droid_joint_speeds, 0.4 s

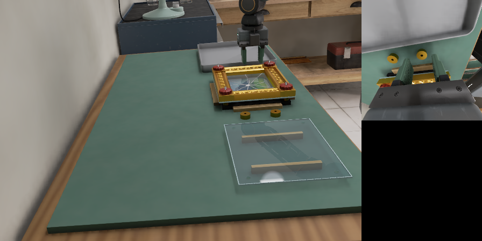R joints 16 29 94 0 56 -123, 528 -129 66, 1 0 -100, -96 -30 -1, 44. Torso joints 431. Base. Camera 362 1163 448, 30 -86 -42, -95 -29 -8

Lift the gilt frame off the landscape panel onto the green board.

[-0.17, -0.36, 0.24, 0.00, 0.12, 0.17, 0.36, 0.000, 0.000, 0.000, 0.000]
